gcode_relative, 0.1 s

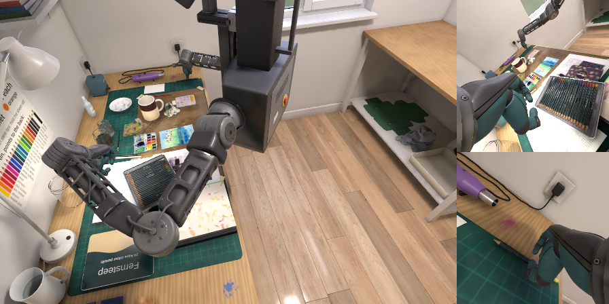R 663 -502 766, -1 0 -100, 60 -80 -1, 6, tips 18 32 106, 18 62 108, 6 43 74, -10 40 66. L 402 403 985, -1 0 -100, -35 94 0, 6, tips 18 -32 107, 18 -63 108, 6 -44 74, -10 -40 66. Base. Camera -246 719 1678, 31 -59 -75, -91 -42 -5

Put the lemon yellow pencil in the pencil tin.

T1 G91 G1 X-0.1 Y0.0 Z-1.8 A0.0 B0.0 C0.0 S6.1
T2 G91 G1 X0.0 Y0.0 Z0.0 A0.0 B0.0 C0.0 S6.4
